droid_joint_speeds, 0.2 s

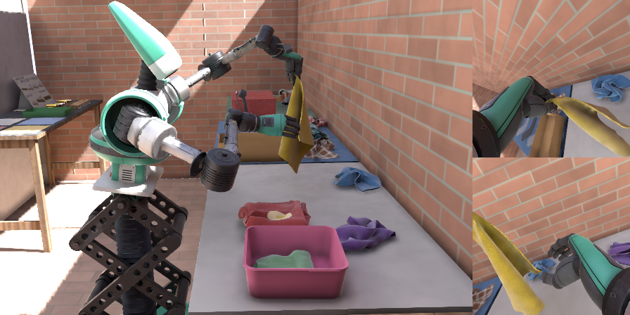R joints 74 29 -74 123 0 -76 133, 530 77 259, 54 71 -45, 84 -49 25, 40, tips 15 19 124, 21 74 125, 4 75 125, -13 75 122, -28 77 109. L joints 127 37 -88 93 59 -110 70, 569 215 410, 12 28 -95, -82 -51 -25, 0, tips 15 -45 125, 22 -54 127, 3 -48 125, -12 -47 122, -28 -49 109. Torso joints 224. Base. Camera 348 -1544 600, 0 96 -27, 100 0 -2

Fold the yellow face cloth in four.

[0.00, 0.00, 0.00, 0.00, 0.00, 0.00, 0.00, 0.58, 0.000, 0.000, 0.000, 0.000, 0.000, 0.000, 0.000, 0.000, 0.000, 0.000, 0.000, 0.000, 0.000, 0.000, 0.000, 0.00, 0.00, 0.00, 0.00, 0.00, 0.00, 0.00, 1.00, 0.000, 0.000, 0.000, 0.000, 0.000, 0.000, 0.000, 0.000, 0.000, 0.000, 0.000, 0.000, 0.000, 0.000, 0.000, 0.000, 0.000, 0.000, 0.00]
